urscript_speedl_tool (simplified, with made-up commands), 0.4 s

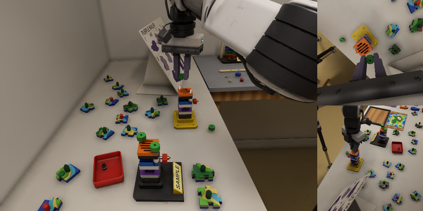R 61 227 560, 0 100 1, -90 -1 43, 18. Base. Camera 386, -3 51 86, 100 5 0

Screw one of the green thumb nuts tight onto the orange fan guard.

speedl(in_tool([0.015, 0.011, 0.021, 0.00, 0.02, -0.15]), a=5)
rq_move(254)
set_base([0.000, 0.000, 0.000])
